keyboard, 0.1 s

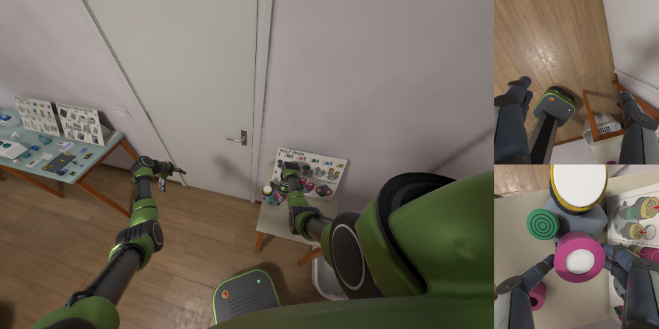R 218 943 494, 5 99 13, 33 -14 93, 60, tips 0 -36 144, 12 41 146, -12 41 146. L -418 802 508, -1 100 4, 63 -3 78, 126, tips 0 75 145, 12 -74 147, -12 -74 147. Base. Camera 1832, 0 79 62, 100 0 0

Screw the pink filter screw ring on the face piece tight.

R> x15
